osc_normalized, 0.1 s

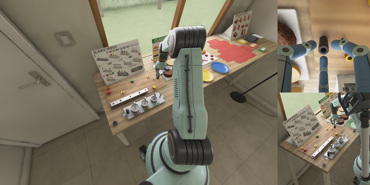R 493 -308 65, -1 0 -100, 53 85 -1, 33, tips 0 -24 147, 21 12 147, -21 12 146. Base. Head -30 55. Camera 34 174 670, 50 -29 -82, -50 -87 0

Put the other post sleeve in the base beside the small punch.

[-0.001, 0.004, -0.015, 0.000, 0.000, 0.000, 0.53, 0.000, 0.000, 0.000, 0.000, 0.000, 0.000, 0.000, 0.000, 0.000, 0.000, 0.000, 0.000, 0.000, 0.000]
